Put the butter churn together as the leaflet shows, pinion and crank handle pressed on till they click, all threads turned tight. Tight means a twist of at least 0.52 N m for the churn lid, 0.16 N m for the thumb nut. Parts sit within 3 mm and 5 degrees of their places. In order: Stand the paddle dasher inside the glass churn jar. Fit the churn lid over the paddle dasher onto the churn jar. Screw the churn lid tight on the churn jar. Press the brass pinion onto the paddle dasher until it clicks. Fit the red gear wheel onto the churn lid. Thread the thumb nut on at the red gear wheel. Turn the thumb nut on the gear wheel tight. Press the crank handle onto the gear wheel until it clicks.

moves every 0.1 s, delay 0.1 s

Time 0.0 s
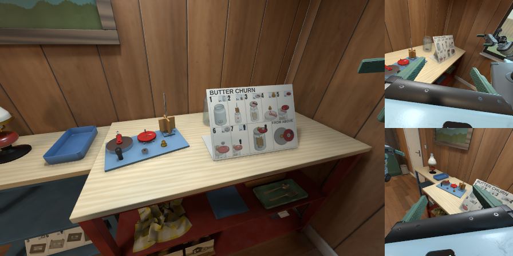C531 R564514301416518551544468584110e648543218 L439514271572514568569497428110e370577222

hold
R500498500 L500498500
R500493499e500490497 L500493499e496490491
R500486499e500482495 L500486499e494481485
R500480499501500500500e500477496 L500480498501500500500e495475485
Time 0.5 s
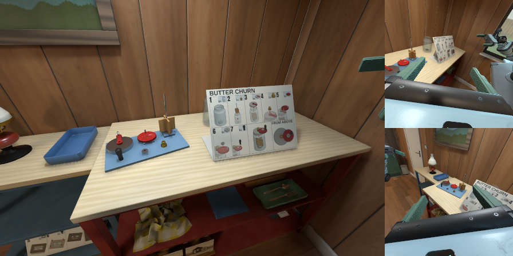C531 R564514301416518550543468584110e648542218 L439514271572514568569497427110e369576220

R500475499e501475499 L500475499e495470488
R501475499e501476499 L500475500e496471490
R501478499e501478499 L500478500e498475492
R500481499e501480498 L500481499e500479493
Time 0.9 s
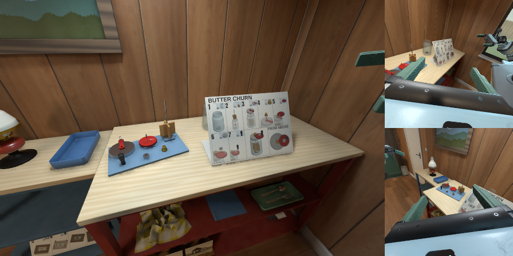C531 R563512304416517551543467584110e648541220 L438512273572514568569498427110e366573218

R500480500e501479499 L500480499e500478492
R500479500501500500500e502478499 L500479499501500500500e500477492
R500480499e502478498 L500480499e501478492
R500480499e502478498 L500481500e501479493
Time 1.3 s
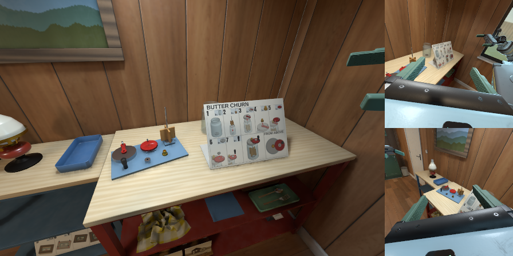C531 R562512307415517551543466584110e647541223 L438512276572513568569499427110e365573218

R500481499e502479498 L500481500e501479493
R500483500e502480498 L500482499e502480492
R500482500e503479499 L501482499e502479491
R501480500e503477498 L501481500e502477491
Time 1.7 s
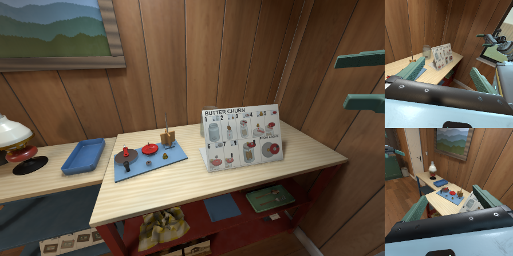C531 R561514311415517551543466584110e647542227 L436514281572513568569499427110e364574219

R501482500e503477498 L500482501e503479490
R500483501e504476499 L499484501e504479488
R499486502e504476499 L499487502e504481486
R499494504499500500500e503479500 L499494504498500500500e504485486
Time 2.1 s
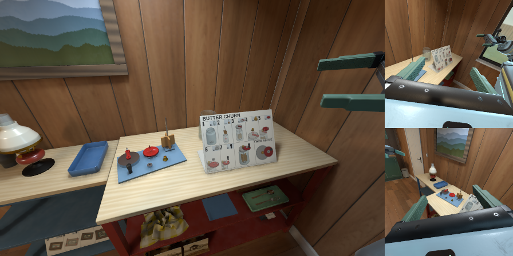C531 R559516319415517551543466583110e646543235 L434517288572513568569499427110e363575223

R498501505498500500500 L499501504e502492491
R499503503 L499503503
hold
hold
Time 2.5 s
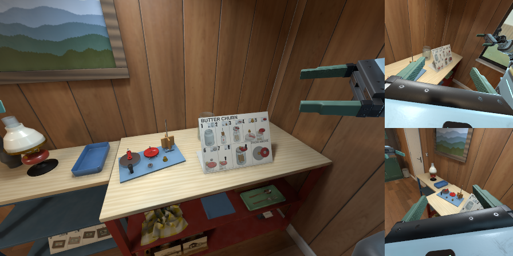C531 R557521324415518550543468584110e646541239 L433521294572515567568497427110e363576222

hold
B500500501
B504499507
B512496518
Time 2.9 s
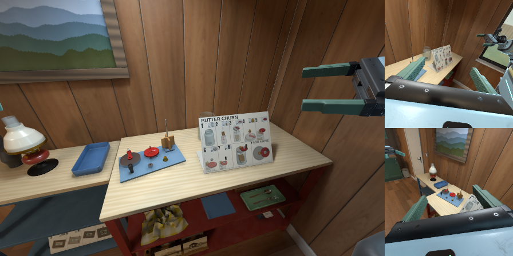C531 R557520324415518550543468584110e646541239 L433521294572514568569498427110e363575223

B520494532
B527492544
B534491555
B540489564
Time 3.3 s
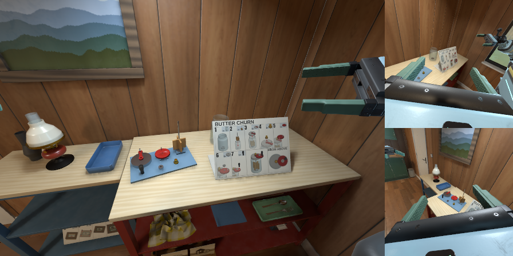C531 R557520324415518550543468584110e646541234 L433521294572514568569498427110e363575224

B543489570
B545488573
B547488575
B546488575
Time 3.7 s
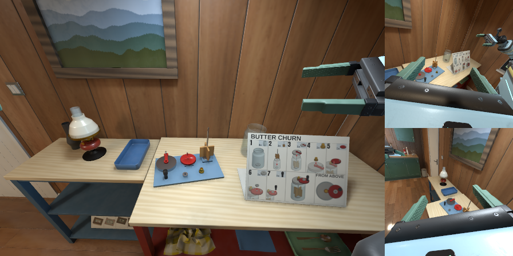C531 R557520324415518550543468584110e646541232 L433521294572514568569498427110e363575224

B543489570
B540490564
B535491556
B528493546
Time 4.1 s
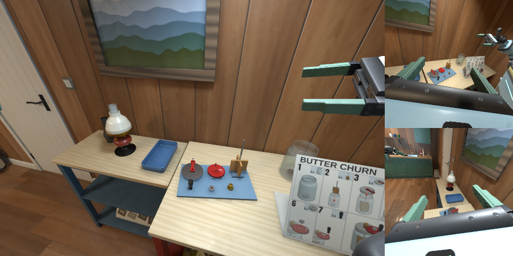C531 R557520324415518550543468584110e646541234 L433521294572514568569498427110e363575223

B520494534
B512496521
hold
hold
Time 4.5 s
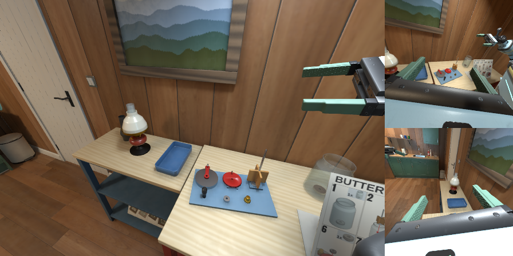C531 R558520324415518550543468584110e646541238 L433521294572514568568498427110e363575222

hold
hold
hold
hold
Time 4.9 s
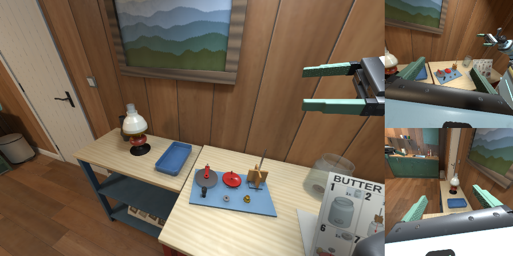C531 R558520324415518550543467584110e646541239 L433521294572514568569498427110e363575223

hold
hold
R500500500
R500502501499500500500
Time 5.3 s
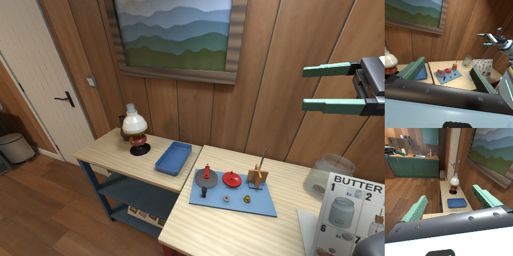C531 R558520324415518550543467584110e646541239 L433521294572514568569498427110e363575223

R500504502497500500500
R501508504495501501500e500504505 L500500500
R501512506493501501500e501508508
R500516507491501501500e501509510
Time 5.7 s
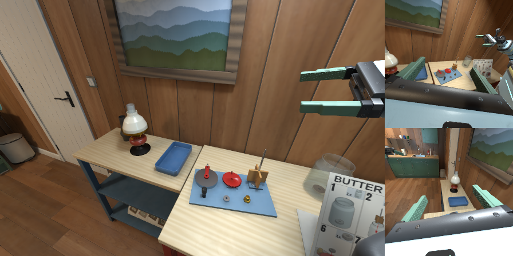C531 R558522325416519550544471585110e646542240 L433521294572514568569498427110e363575223

R500520510488502501500e500509513
R500525511486502501500e499508514
R499529512484503500500e499510516
R497531513482504499500e499510519
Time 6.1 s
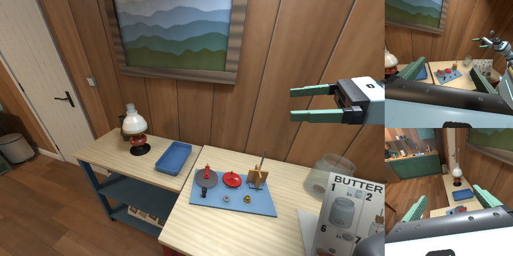C531 R558532329417528548547490588110e646546245 L433521294572514568569498427110e363575223

R496535514481505498500e498509521
R496537515480506497500e498509522
R496539515479507496500e496505524
R496540515480509495500e496503525
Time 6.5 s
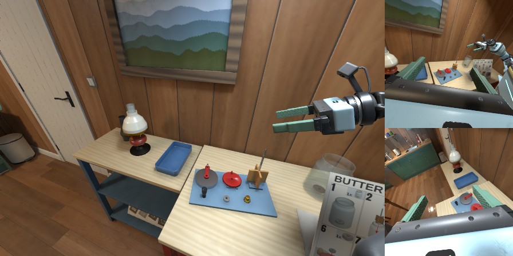C531 R556548335421544544553513583110e645550254 L433520294572514568569498427110e363575223

R497541515480511493500e495502524
R499539516481513492500e493499524
R501539516482515490500
R504536516485517489500
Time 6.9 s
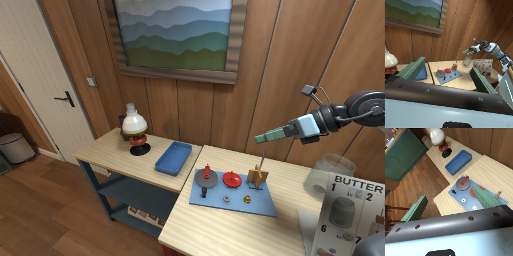C531 R555565342434564540569529567110e643550264 L433520294572514568569498427110e363575223

R508533516487518489500e492496523
R511529516489519489500e492492520
R514523516492520488500e492488518
R517520516495520488500e492485516
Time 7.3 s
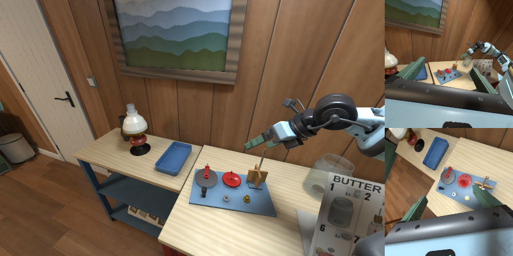C531 R559580350458581542588526540110e639549275 L433521294572514568569498427110e363576223

R518515515497519489500e493483513
R520511514499518490500e492485511
R520507513500518491500e494487509
R519504511502516492500e494487507
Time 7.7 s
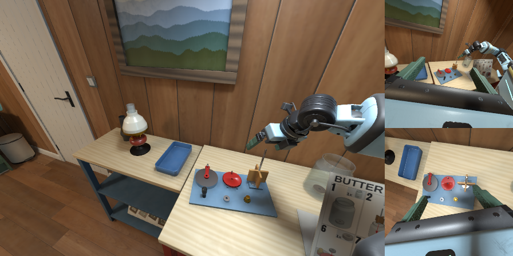C531 R567585356484587547599512512110e635542280 L433521294572514568569498427110e363575223

R518503510502514493500e495489506
R515499508503511494500e496491504
R511500506502508496500e497494503
R507498504502505497500e498495502
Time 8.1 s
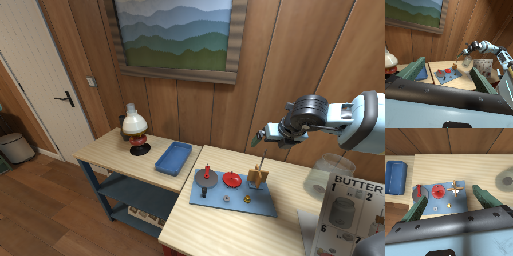C531 R574586360502586551600502493110e633537282 L433521294572514568569498427110e363575223

R504500502501503498500
hold
R500500500
hold
hold
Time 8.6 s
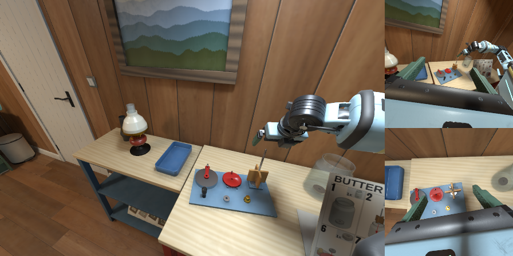C531 R576586360506585552599500489110e632536283 L433520294572514568569498427110e363575223

R502511504
R503522509e499510504
R503527513e498514507
R503526513e496510508
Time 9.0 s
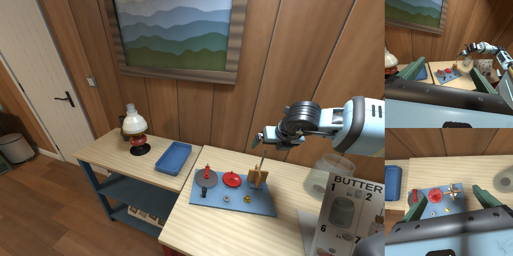C531 R577592363506585552599500490110e632538284 L433521294572514568569498427110e363575223

R502523512e496505507
R501519511e496506507
R501517511e497510507
R501514510e497507506
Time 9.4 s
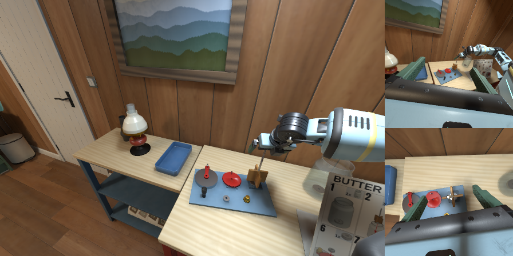C531 R577602368506585552599500490110e630542288 L433521294572514568569498427110e363575223

R501509505e498502503
hold
hold
R500502499500500500460
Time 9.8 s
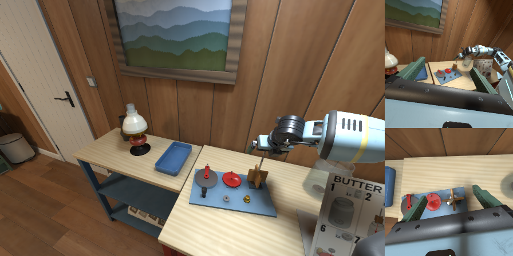C531 R578604370505585552599500490110e629543289 L433520294572514568569498427110e363575223

R500500501500500500460
R500500501500500500460
R500500500500500500460
R500500499500500500460
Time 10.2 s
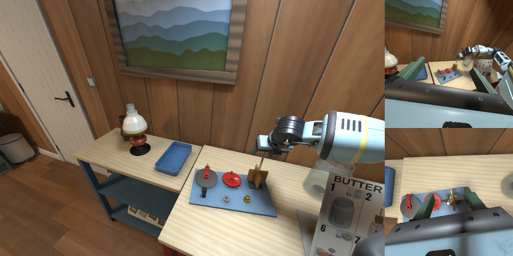C531 R578605370506585552599500490071e629543289 L433521294572514568569498427110e363575223

R500500500500500500460
R500500500500500500460
R500500500500500500472
hold
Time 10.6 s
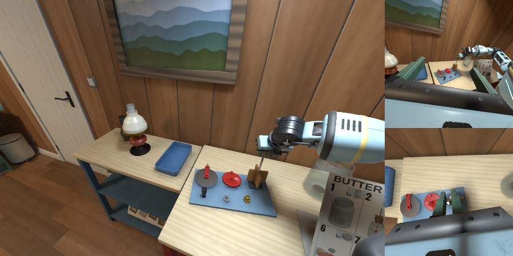C531 R578605370506585552599500490014e629543289 L433521294572514568569498427110e363575223

hold
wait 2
R504486499500502500500
R511472497500504500500
R526465494500508500500
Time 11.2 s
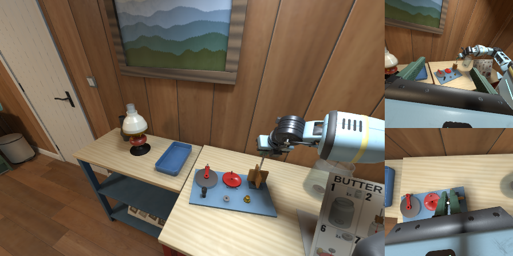C531 R578604370506585552599500489007e630543289 L433521294572514568569498427110e363575223

R539465492500512500500
R545466491500514500500
R546467490500514500500
R545467490500514500500
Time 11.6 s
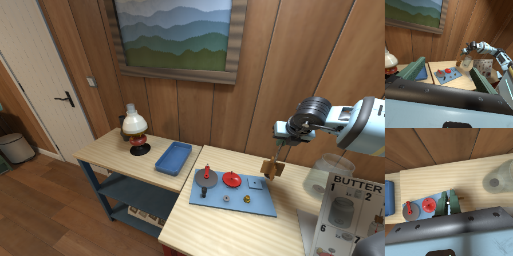C531 R590590368513585551597500476007e635544281 L433521294572514568568498427110e363575223

R544466490501515500500
R545466490501515500500
R545467490500514500500
R545467490500514500500
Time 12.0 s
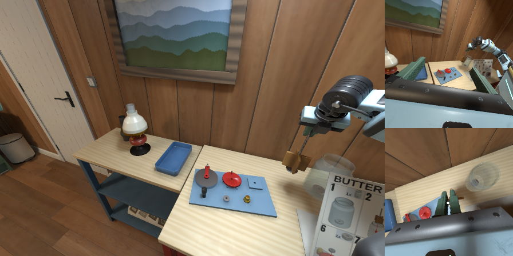C531 R612573363525585546588500453007e639546274 L433521294572514568568498427110e363575223

R545467490500515500500
R546471489500515500500
R547476489500515500500
R541486491500512500500
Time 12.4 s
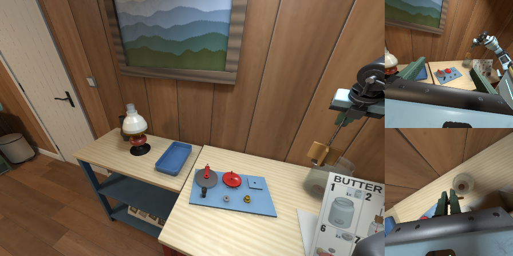C531 R632560358534585540576500435007e640545272 L433521294572514568568498427110e363575223

R530495493501509499500
R516499496
R505500499500501500500
hold
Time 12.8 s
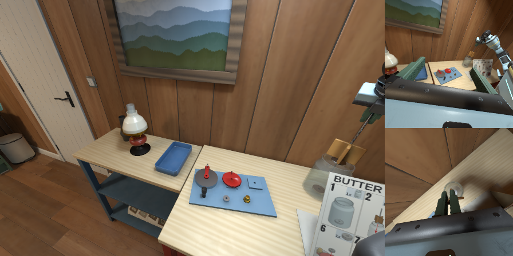C531 R646556355539585535567500425007e640546270 L433521294572514568568498427110e363575223

hold
R508499507
R517500513
R520507515
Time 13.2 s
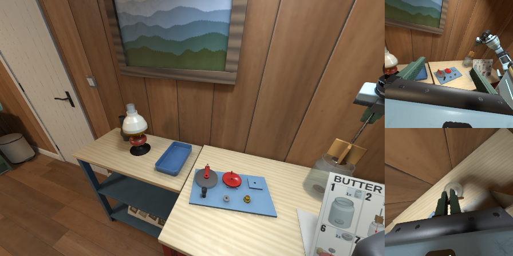C531 R647556356539585535567500426007e640546271 L433521294572514568569498427110e363575223

R517516514
R510528508
R503538503
R500543500
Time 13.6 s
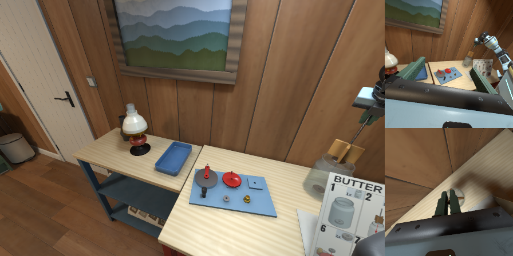C531 R654563362539585535567500426007e640546272 L433521294572514568569498427110e363575223

R500545499
R500544500
R500543500
R500537500
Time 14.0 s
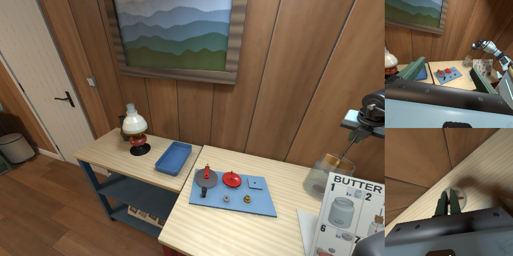C531 R654583362539585535567500426007e642551267 L433521294572514568569498427110e363575223

R499532499
R499525500
R500520500
R500511500
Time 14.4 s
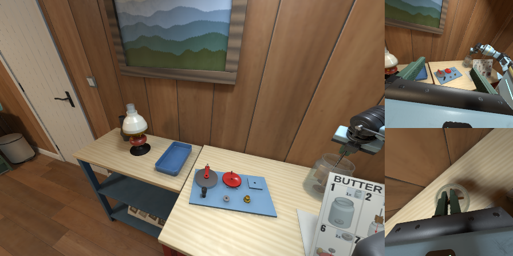C531 R654597362539585535567500426007e642553266 L433521294572514568569498427110e363575223

hold
hold
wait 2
R498501500
R496502500
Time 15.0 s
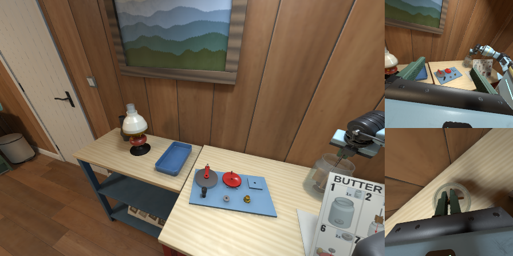C531 R654600362539585535567500426007e642553266 L433521294572514568569498427110e363575223

R496502499
R497502499
R499504500
R500507500
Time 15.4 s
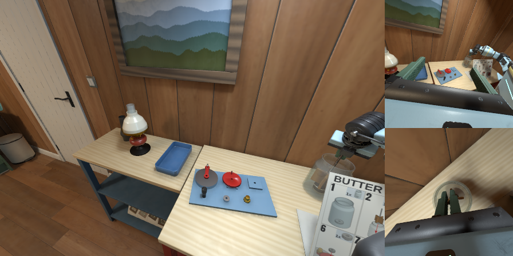C531 R653601362539585535567500426007e642553266 L433521294572514568569498427110e363575223

R500507500
R500506500
R500507500
R500510500
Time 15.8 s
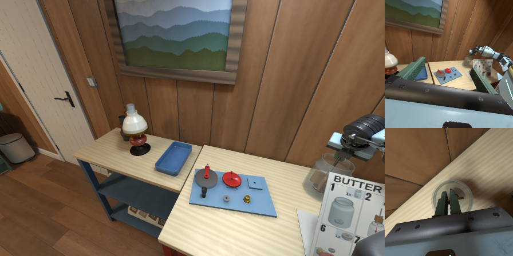C531 R653604362539585535567500426007e642553266 L433521294572514568569498427110e363575223

hold
hold
hold
hold
